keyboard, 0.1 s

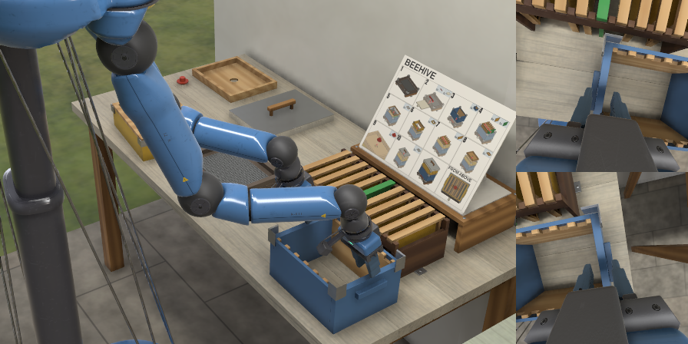R 266 1220 1484, 27 94 19, 57 0 -82, 34. L 128 1219 1689, 28 94 20, 56 1 -83, 34. Base. Camera 1381, 0 54 84, 100 -1 0

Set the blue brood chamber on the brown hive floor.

R> f12 L> f12
